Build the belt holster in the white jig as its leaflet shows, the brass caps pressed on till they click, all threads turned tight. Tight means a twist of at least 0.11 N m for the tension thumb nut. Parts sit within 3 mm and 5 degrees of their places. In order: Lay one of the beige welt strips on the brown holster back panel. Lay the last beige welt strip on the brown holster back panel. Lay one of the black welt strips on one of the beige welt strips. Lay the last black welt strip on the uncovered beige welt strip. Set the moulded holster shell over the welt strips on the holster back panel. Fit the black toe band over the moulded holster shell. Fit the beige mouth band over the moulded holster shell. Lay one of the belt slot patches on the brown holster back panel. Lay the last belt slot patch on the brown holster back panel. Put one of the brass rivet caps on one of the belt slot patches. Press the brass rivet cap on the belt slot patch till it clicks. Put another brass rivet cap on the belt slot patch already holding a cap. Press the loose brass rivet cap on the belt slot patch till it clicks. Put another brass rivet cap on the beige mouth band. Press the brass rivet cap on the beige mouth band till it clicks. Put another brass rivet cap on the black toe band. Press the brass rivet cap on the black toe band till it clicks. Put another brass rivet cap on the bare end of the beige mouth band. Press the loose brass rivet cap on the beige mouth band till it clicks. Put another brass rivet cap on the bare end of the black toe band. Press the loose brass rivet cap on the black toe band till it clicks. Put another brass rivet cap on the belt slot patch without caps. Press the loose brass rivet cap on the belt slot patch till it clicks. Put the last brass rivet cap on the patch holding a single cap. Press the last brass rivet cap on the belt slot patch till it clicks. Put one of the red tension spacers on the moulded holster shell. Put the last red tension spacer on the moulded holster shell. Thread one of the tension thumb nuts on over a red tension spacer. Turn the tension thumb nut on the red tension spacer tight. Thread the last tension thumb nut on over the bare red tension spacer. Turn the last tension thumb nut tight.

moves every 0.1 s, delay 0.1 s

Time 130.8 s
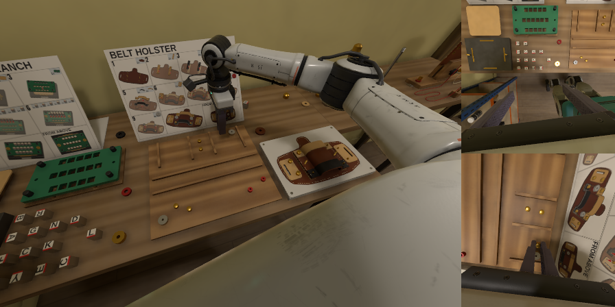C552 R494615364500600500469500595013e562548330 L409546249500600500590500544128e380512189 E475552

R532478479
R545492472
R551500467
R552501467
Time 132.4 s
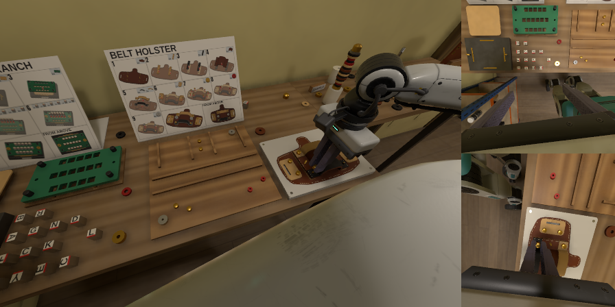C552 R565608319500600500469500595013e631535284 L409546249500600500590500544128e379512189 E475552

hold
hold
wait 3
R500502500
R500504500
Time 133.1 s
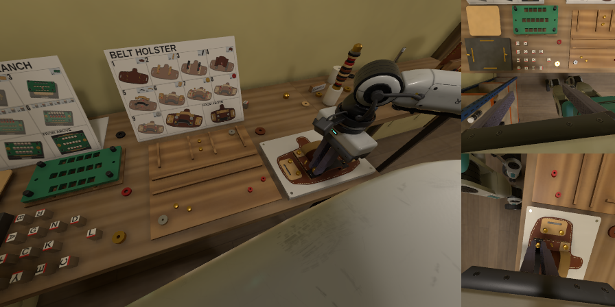C552 R565610319500600500469500595013e631535284 L409546249500600500590500544128e379512189 E475552

R501507500
R501508500
R500506500
R500503500
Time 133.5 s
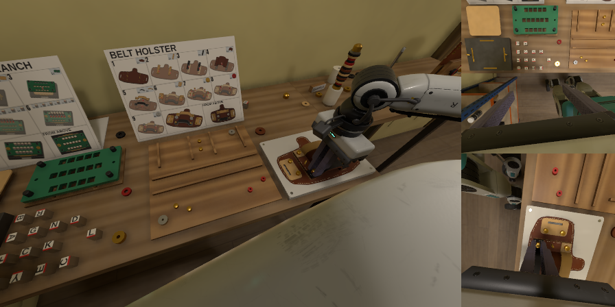C552 R566612319500600500469500595013e631535284 L409546249500600500590500544128e380512189 E475552

hold
hold
R500500500500500500510
hold
hold
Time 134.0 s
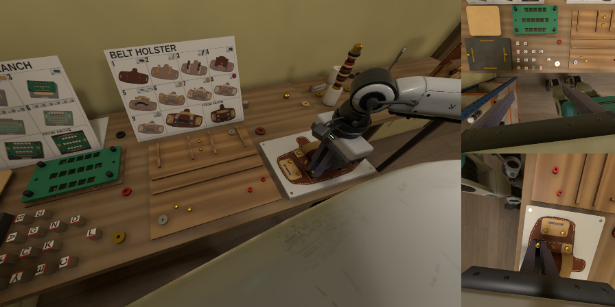C552 R566613319500600500469500595013e631535284 L409546249500600500590500544128e379512189 E475552

hold
hold
R500498500
R500496500
R501494496
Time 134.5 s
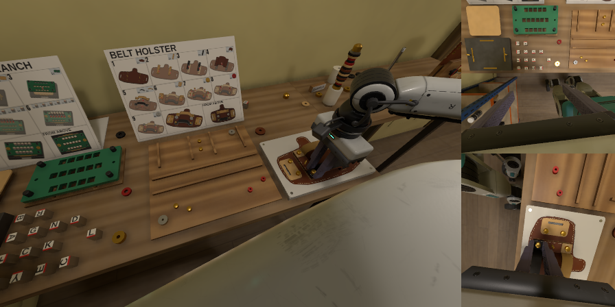C552 R566613319500600500469500595023e631535284 L409546249500600500590500544128e379512189 E475552

R502495492
R503499491e504500492
R502502492e504503493
R501503496e502501496
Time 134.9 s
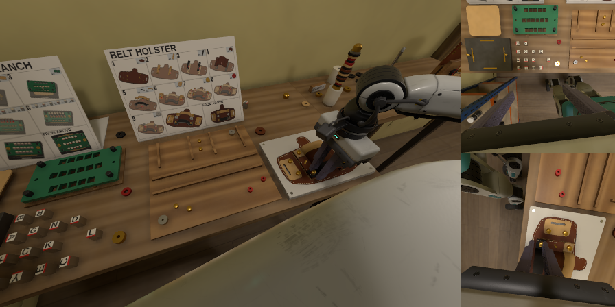C552 R566611316500600500469500595023e632535282 L409546249500600500590500544128e380512189 E475552

hold
R500502499
hold
hold
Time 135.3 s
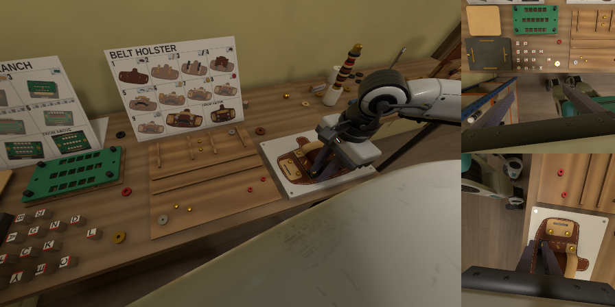C552 R567612315500600501469499595023e633535281 L409546249500600500590500544128e380512189 E475552

R500503500
R500506500
R501509499
R501513499
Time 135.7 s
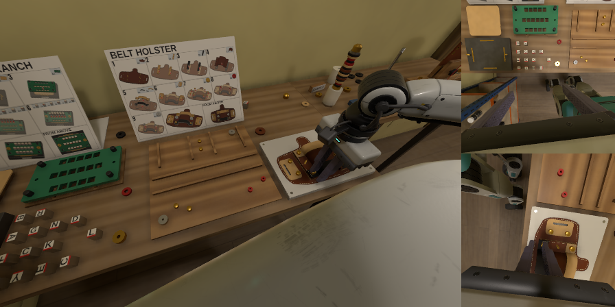C552 R567612316500600501469499595023e633535281 L409546249500600500590500544128e380512189 E475552

R501514499
hold
hold
R500509499
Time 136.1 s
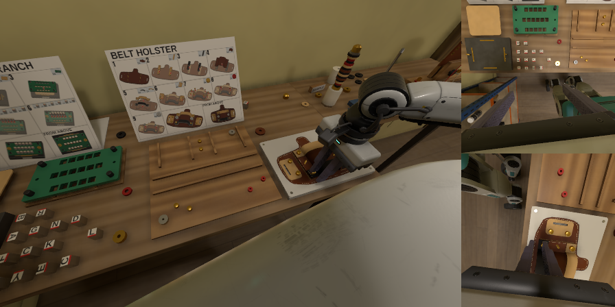C552 R567612316500600502469498595023e633535281 L409546249500600500590500544128e380512189 E475552

R500503499
R498490500
R493478502
R476477508
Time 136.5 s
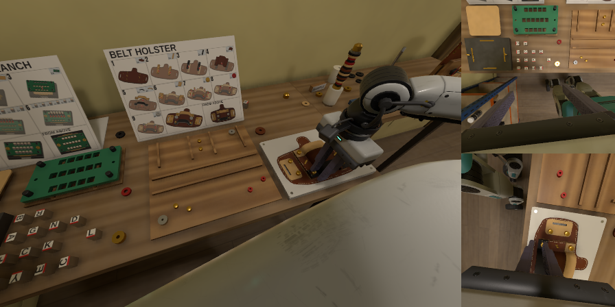C552 R566610315500600501469499595023e633535280 L409546249500600500590500544128e379512188 E475552

R459485515
R447494520
R441499521
R439500522
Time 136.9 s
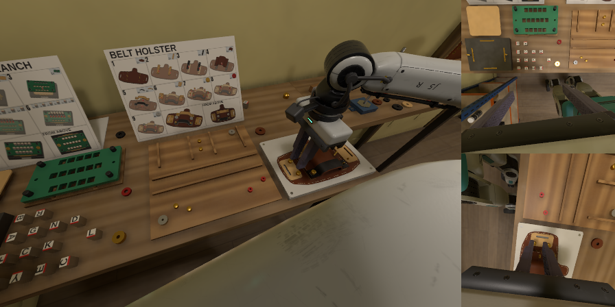C552 R551603321500600500469500595023e622540299 L409546249500600500590500544128e379512189 E475552

R438500522
R438500522e442506539
R439500521e443503531
R439500522e441501525
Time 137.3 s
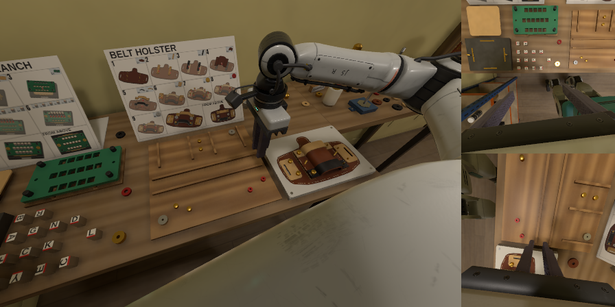C552 R520603332501600499469501595023e597545321 L409546249500600500590500544128e380512189 E475552

R439501522
R439501522
R439501522
R444507521
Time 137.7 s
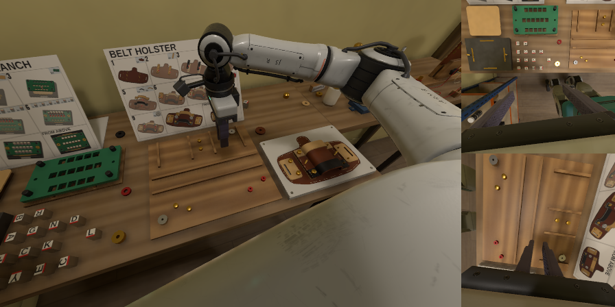C552 R497603340501600499469501595023e570545329 L409545249500600500590500544128e380511189 E475552

R452514518
R471520512
R489522505
R499516502
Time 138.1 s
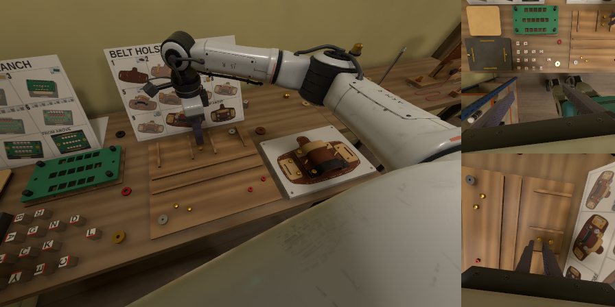C552 R477609346501600499469501595023e549546329 L409545249500600500590500544128e380511189 E475552

R500508502
R500503501
hold
hold
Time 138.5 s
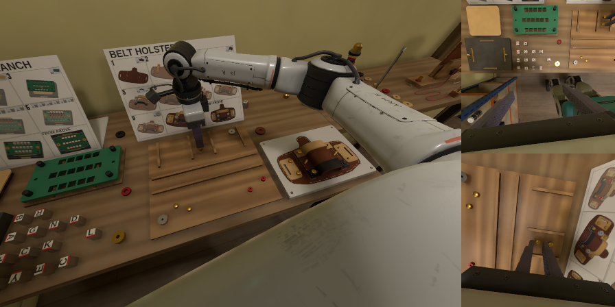C552 R476612347500600500469500595023e549548329 L409545249500600500590500544128e380511189 E475552

hold
hold
R500502500
R500505500
R500510500
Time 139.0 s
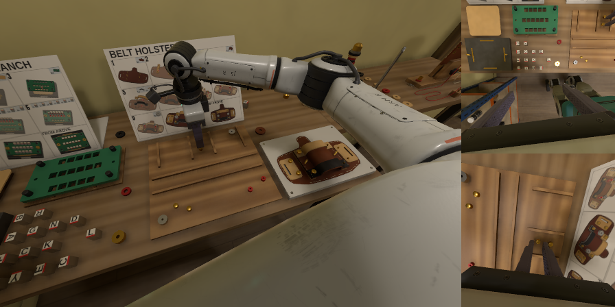C552 R476613347500600500469500595023e549548329 L409545249500600500590500544128e380511189 E475552

R500513500
R500513501
R500512501
R500508500
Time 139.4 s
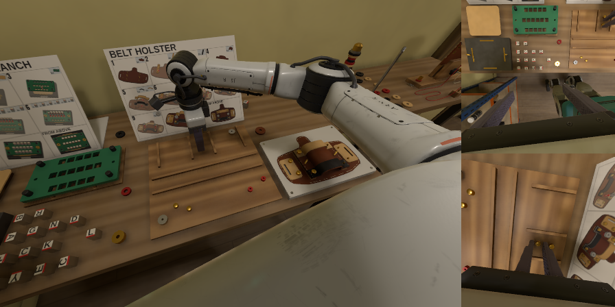C552 R476618347500600500469500595023e549550329 L409545249500600500590500544128e380511189 E475552

R500504500
hold
hold
hold
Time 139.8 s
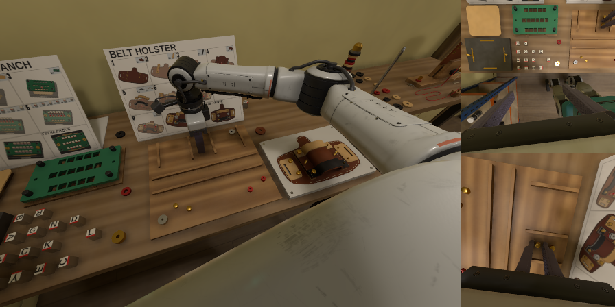C552 R476620347500600500469500595023e549551328 L409545249500600500590500544128e380511189 E475552

R500500500500500500477
hold
hold
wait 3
R501497500
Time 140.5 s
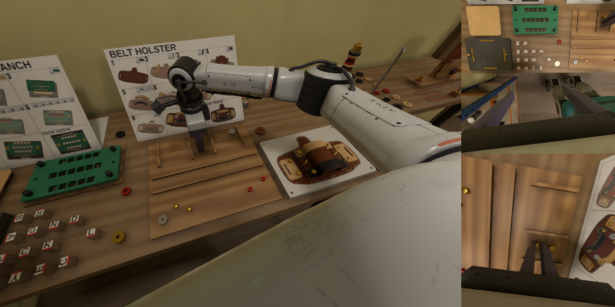C552 R476620347500600500469500595013e549552328 L409545249500600500590500544128e380511189 E475552

R501492500
R500484500
R499475500
R508468500
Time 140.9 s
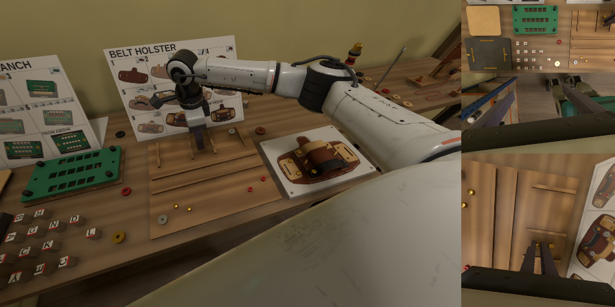C552 R477616347500600500469500595013e550550329 L409545249500600500590500544128e380511189 E475552

R522466499
R540475499
R555489500
R563498500
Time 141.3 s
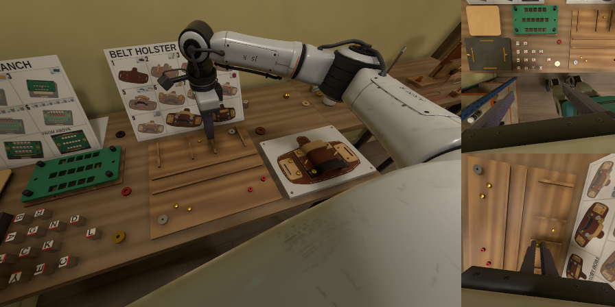C552 R489603347499600501469499595013e559544330 L409545249500600500590500544128e380511189 E475552

R566501499
R566501498
R566501499
R566501500
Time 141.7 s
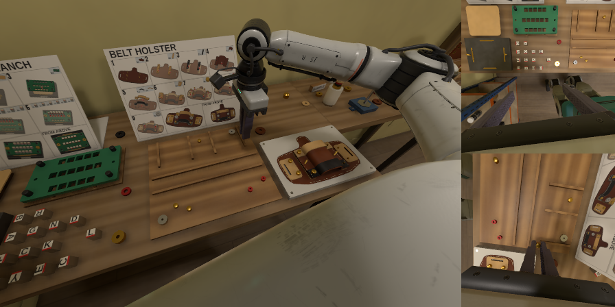C552 R518603347499600501469499595013e586544326 L409545249500600500590500544128e380512189 E475552

R566501499
R565500499
R565500499
R565500499
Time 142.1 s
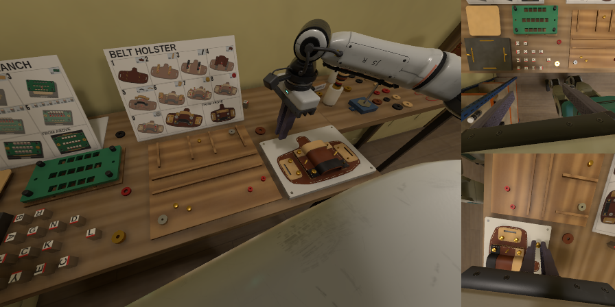C552 R547603347499600500469499595013e610542312 L409545249500600500590500544128e380512189 E475552

R565500500
R564501500
R561503500
R548508499
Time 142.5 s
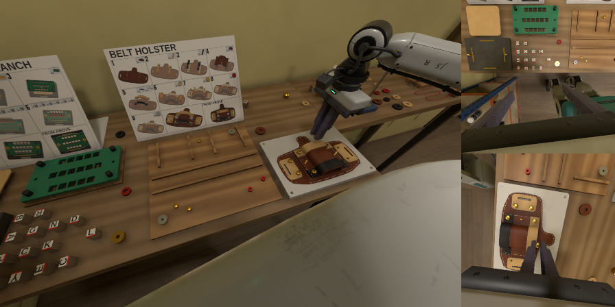C552 R572603347499600500469500595013e626538295 L409545249500600500590500544128e380512189 E475552

R528515499
R512516500
R503510501
hold
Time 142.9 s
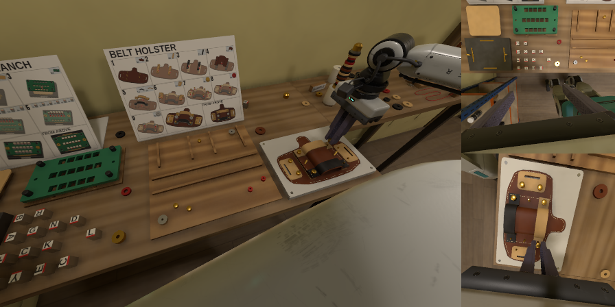C552 R586609347500600500469500595013e630536286 L409545249500600500590500544128e380511189 E475552

hold
hold
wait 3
R500502500
R500504500
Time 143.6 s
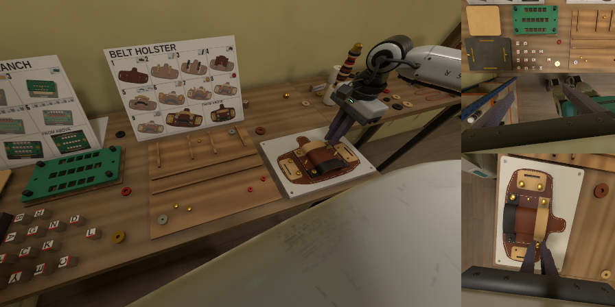C552 R586609347500600500469500595013e630536287 L409545249500600500590500544128e380511189 E475552

R500507500
R500509500
R500507500
R500503500
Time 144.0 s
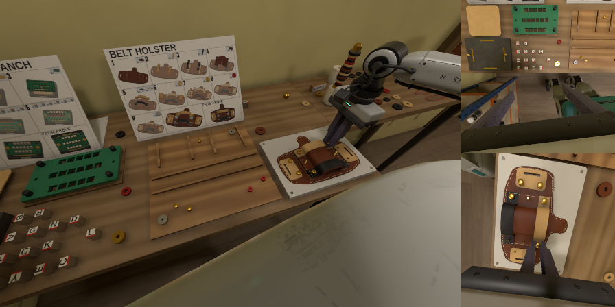C552 R586612347500600500469500595013e630536287 L409545249500600500590500544128e380511189 E475552

hold
hold
R500500500500500500511
hold
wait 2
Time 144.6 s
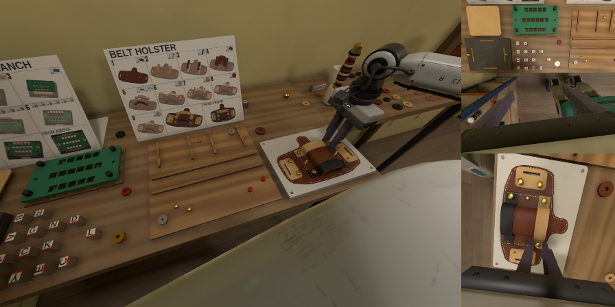C552 R586613347500600500469500595024e630536287 L409545249500600500590500544128e380511189 E475552

R500499500
R500497500
R499495503
R498494506
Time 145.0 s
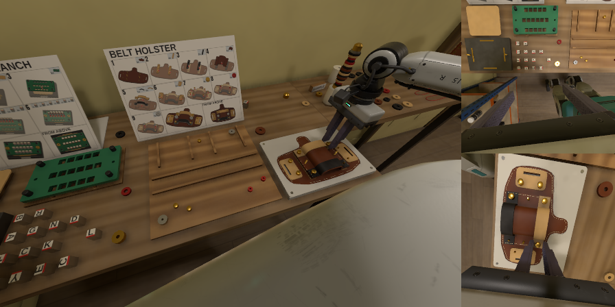C552 R586612347500600500469500595024e630536287 L409545249500600500590500544128e380511189 E475552

R497496508
R497501509
R498503507
R499503503
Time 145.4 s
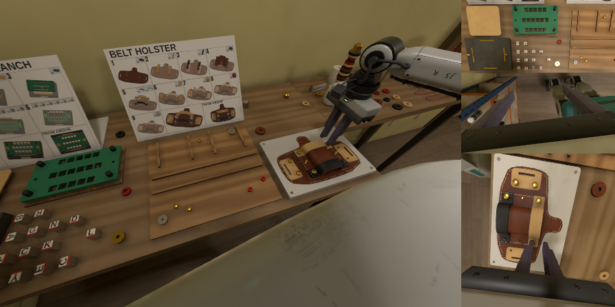C552 R584611350500600500469500595024e629537290 L409545249500600500590500544128e380511189 E475552

R500502501
hold
hold
R500504500
R500506500
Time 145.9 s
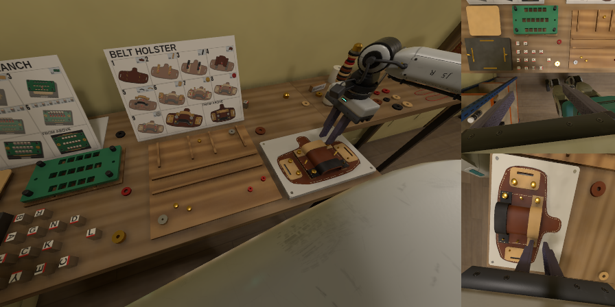C552 R584611351500600500469500595024e628538291 L409545249500600500590500544128e380511189 E475552

R500509500
R500513500
R501514500
R500514500
